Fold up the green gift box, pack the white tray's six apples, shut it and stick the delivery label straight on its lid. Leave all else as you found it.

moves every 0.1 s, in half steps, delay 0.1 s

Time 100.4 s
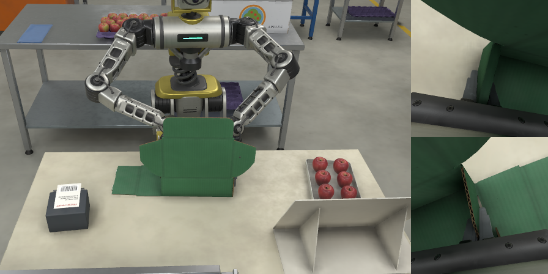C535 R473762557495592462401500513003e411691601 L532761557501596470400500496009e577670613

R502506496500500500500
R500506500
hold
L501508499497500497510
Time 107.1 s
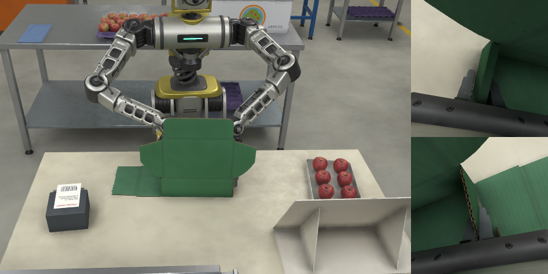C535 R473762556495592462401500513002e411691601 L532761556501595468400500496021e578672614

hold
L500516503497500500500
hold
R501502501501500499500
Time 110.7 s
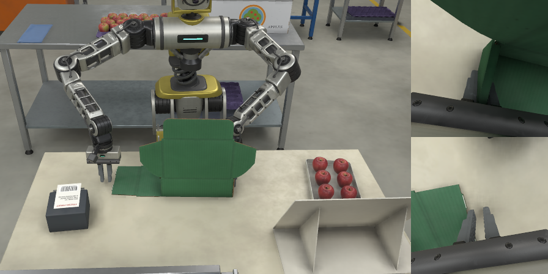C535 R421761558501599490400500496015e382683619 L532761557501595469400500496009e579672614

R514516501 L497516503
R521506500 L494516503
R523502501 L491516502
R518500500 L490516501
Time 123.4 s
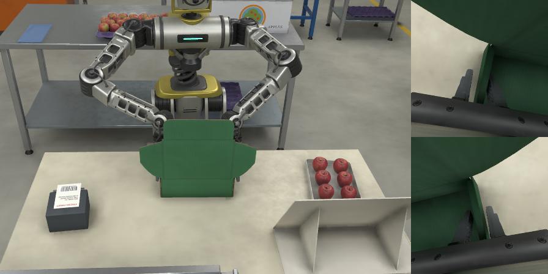C535 R471755555499595469400498497026e408683600 L533753557505595468400505497026e580665614

R501424501500498500504 L501414501501498507504
R501406501497496494500 L525430504500492506500
R497404503496492493500 L554458506501486504505
R487422501493484493500 L580486505503480503500
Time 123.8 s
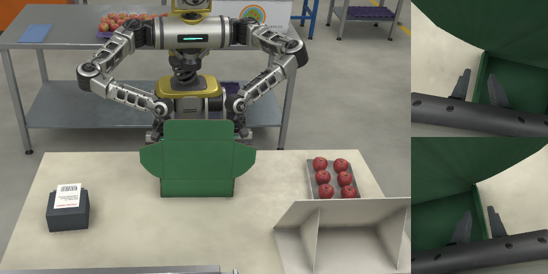C535 R471738555500595468400499495030e403676601 L537737558503595468400501493038e588658619

R480446502489476491500 L596504508504476502505e546498536
R474462504486470491500e440486532 L604512508503474500500e545500538
R471466504486468491504 L604508508503474500506e543504539
R471468504485466492500 L604508508503474500500e541504539
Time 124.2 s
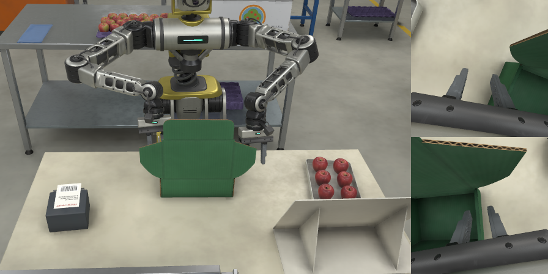C535 R466726556513591461403504476030e391672608 L557738559507596471403500476049e598658627

R473470506485466492500 L604512508503474500505e536506537
R473470506483468491500 L604512508501474501500e534506537
R473468506485468489500 L606510510501474501505
R473470506486466491500 L606510510503474500500
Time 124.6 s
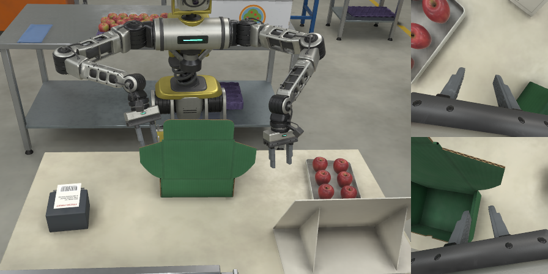C535 R460719557529585456412506452034e380670618 L580740561511596475410499457059e605660635

R473468506485466492504 L603510509504474502505
R473468509485468492500 L602510508503474500500
R473470509485468492500 L599508508503476500500e509506513
R473470506485466492500 L582508507503480500500
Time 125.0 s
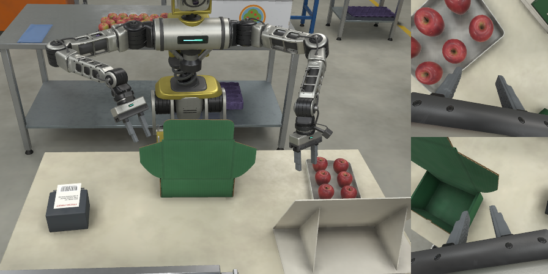C535 R454712559546577456427504432038e372669629 L603742563515597480420500440064e609662640

R473472500486466491504 L558504504500486500500
R477484483489466494500 L530504503500492500500
R483498464492466497500 L510500499500496500503
R492508453494470497500
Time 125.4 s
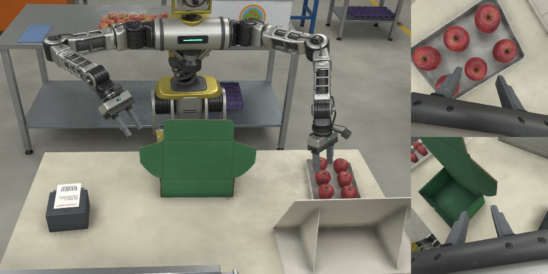C535 R449708557560571462447500415042e370670632 L614743564516597482426500433064e609663641

R497512455499478499500
R500508473500488500500
hold
hold
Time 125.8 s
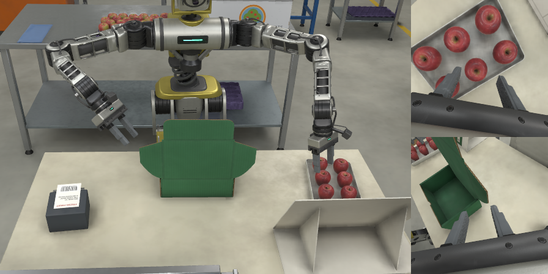C535 R448709549565570470459500409042e374671627 L613743563516597482426500433067e609663640

hold
hold
hold
R499500499 L507520499499500499500
L514540498497502497500
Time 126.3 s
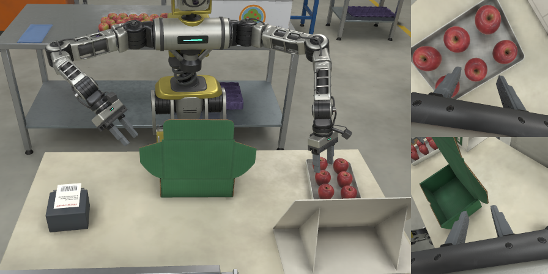C535 R448709549565570470459500409042e373671627 L614743563516597482426500433067e609664640

L514558498
L509562498499500499500
L504558499
L501546499
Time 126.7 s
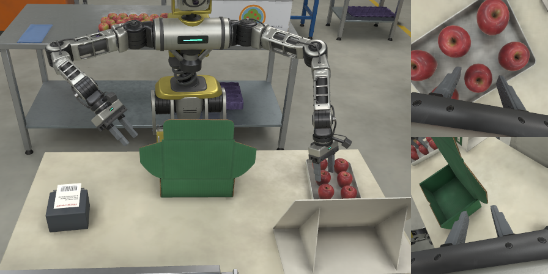C535 R448709549565570470459500409042e374671627 L616757563518597481426500433067e607671638

L500526500
hold
hold
L500498500500500500494
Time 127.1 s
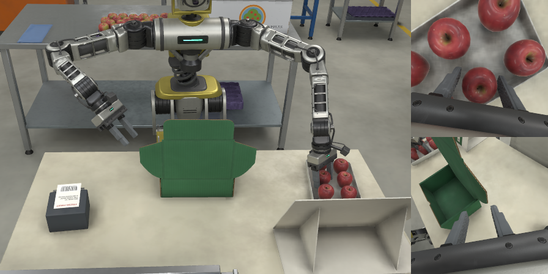C535 R448709549565570470459500409042e374671627 L616760563518597481426500433067e606672637

L500500500
L500500500500500500494
hold
L500500500500500500494
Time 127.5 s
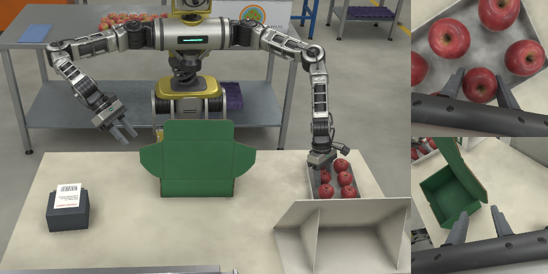C535 R448709549565570470459500409042e374671627 L616760563518597481426500433055e606672637

hold
L500500500500500500494
hold
L500500500500500500494
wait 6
L501474501e505480506
L499444501e511462512
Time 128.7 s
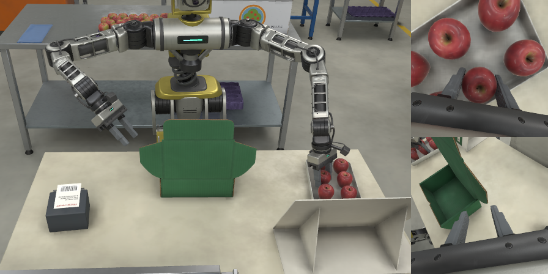C535 R448709549565570470459500409042e374671627 L616758563518596481426500433052e607671637

L497416500500498500500
L490404501
L464412505501498501500
L433434509503498503500
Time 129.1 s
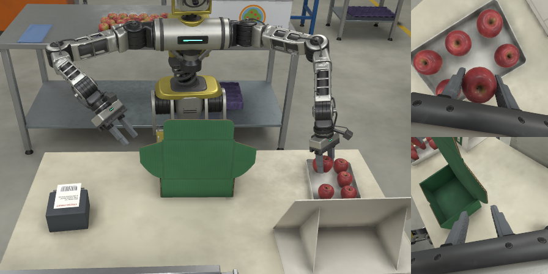C535 R448709549565570470459500409042e374672627 L613739564517597481426500432052e610662642

L410464511503498503500
L397486512503500503500e488480484
L393498513506500503500e480484472
L393500513504500504500e477488469
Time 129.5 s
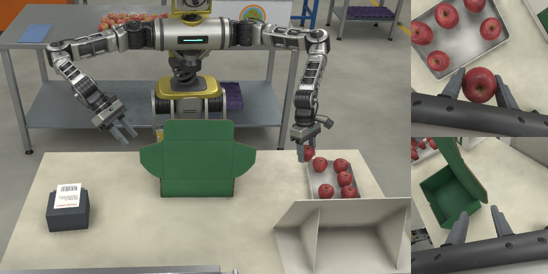C535 R448709549565570470459500409042e374671627 L592734566516597483427500432052e608657639

L392500514504500504500e476490470
L390498513504502504500e471492465
L391498507503504503500e465496459
L392500503501508501500e457492455
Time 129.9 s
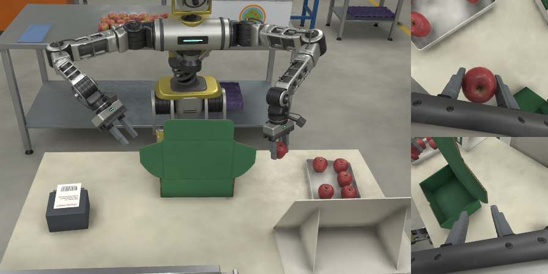C535 R448709549565570470459500409042e374671627 L568734569513598485426500433052e601656631

L391500496501514501500
L390500489499518501500
L392498482497522500500
L394500478497528500500e432502451
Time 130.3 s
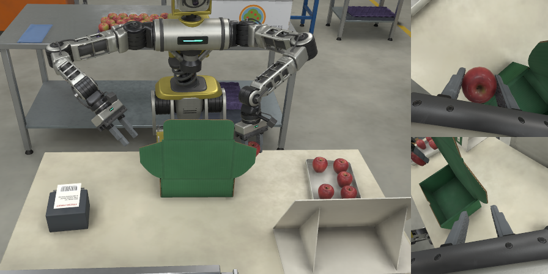C535 R448709549565570470459500409042e374672627 L544734567511598483418500443052e589656621

L394500475496530498500e427498455
L394500475496528498500
L394500475496528498500
L394500475494530500500
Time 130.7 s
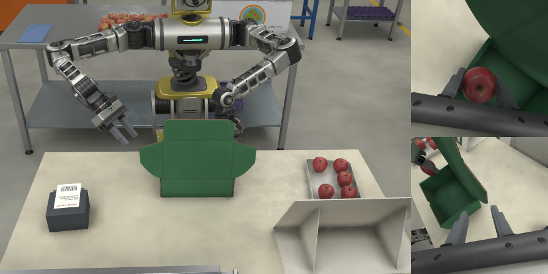C535 R448709549565570470458500409042e374671627 L521734562509597479407500462052e572657612

L394500475494530500500e418508475
L394498475496528498500
L394502475496528498500
L399516478496528498500
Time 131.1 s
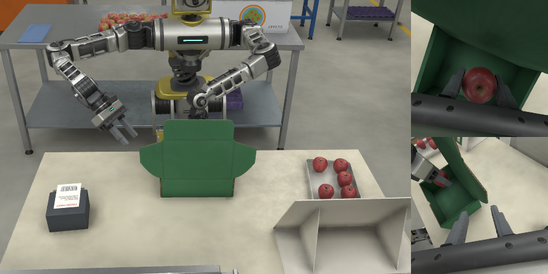C535 R448709549565570470459500409042e374672627 L498735556504597475401500483052e553660607

L422544482494522500500
L448572487497514500500
L476588492499508501500e462556502
L494588497e473552503
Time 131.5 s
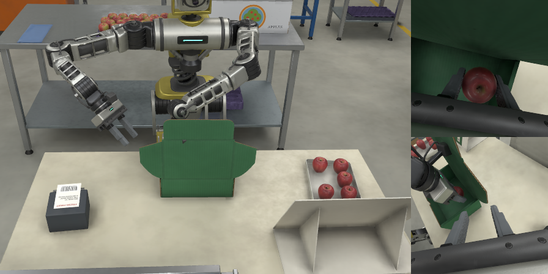C535 R448709549565570470459500409042e374672627 L485748554502596473400500495052e540671607

L501570499e483540505
L503550500
L503526500
hold
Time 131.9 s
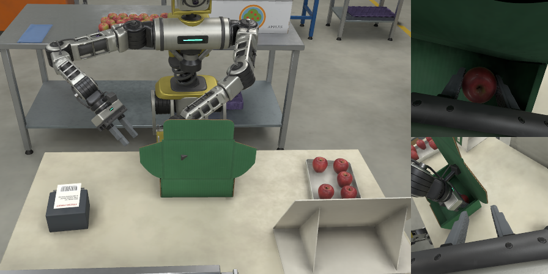C535 R448709549565570470459500409042e374671627 L485760553501596472400500495052e538678608

L500498500
hold
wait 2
L500500500499500499510
L500500500499500499509
